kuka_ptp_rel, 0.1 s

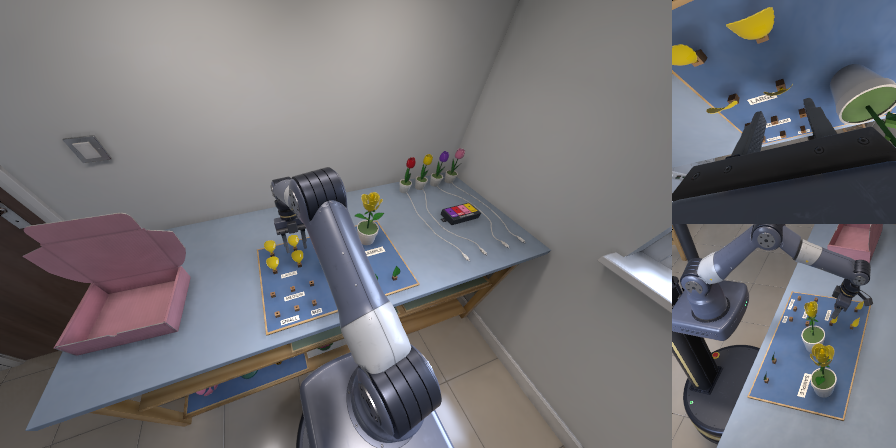R joints -9 61 54 3 87 9, 568 96 104, -37 0 -93, -1 -100 0, 53. Torso joints 523. Base. Camera 20 128 751, 67 -23 -71, -32 -95 0

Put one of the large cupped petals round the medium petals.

PTP_REL {A1 0.01, A2 1.11, A3 -0.49, A4 0.14, A5 -0.32, A6 -0.12}
